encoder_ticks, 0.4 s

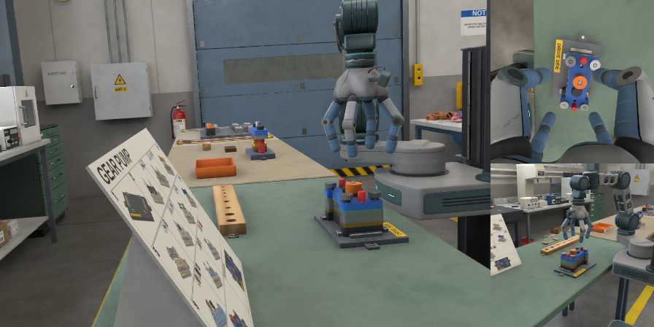R joints 36 -108 18 82 1 80 108, 319 288 1039, 0 0 -100, 80 -60 0, 95, tips 0 -58 158, 56 0 158, 0 56 158, -56 0 158. Torso joints 567. Base. Camera 656 1271 1177, -9 -98 -16, -99 10 -6
2453,817,2254,2983,2063,2954,3279,95,0,-58,158,56,0,158,0,56,158,-56,0,158,567,0,0,2048

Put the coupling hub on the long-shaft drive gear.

2425,821,2230,2956,2075,3008,3291,100,0,-60,158,60,0,158,0,59,157,-59,0,158,567,0,0,2048
